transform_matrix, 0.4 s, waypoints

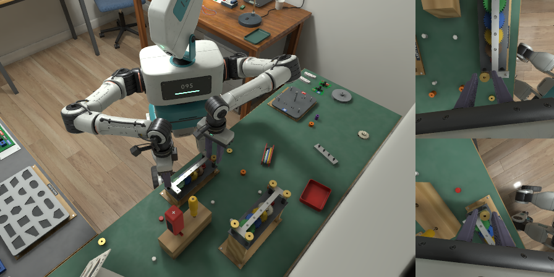R 466 -140 113, 0 0 -100, -100 7 0, 35. L 407 50 114, 0 0 -100, -77 -64 0, 35. Base. Camera 1072 -152 1029, -63 17 -76, 24 97 2
right matrix: -0.073 -0.997 0.004 0.466 -0.997 0.073 -0.001 -0.140 0.001 -0.004 -1.000 0.113; gripper: 0.035
left matrix: 0.636 -0.772 0.001 0.407 -0.772 -0.636 0.001 0.050 0.000 -0.001 -1.000 0.114; gripper: 0.035
base: 0.000 0.000 0.000

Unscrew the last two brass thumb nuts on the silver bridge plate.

right matrix: -0.861 -0.508 0.003 0.465 -0.508 0.861 -0.004 -0.140 -0.001 -0.005 -1.000 0.113
left matrix: -0.276 -0.961 0.002 0.407 -0.961 0.276 -0.001 0.050 0.000 -0.002 -1.000 0.113
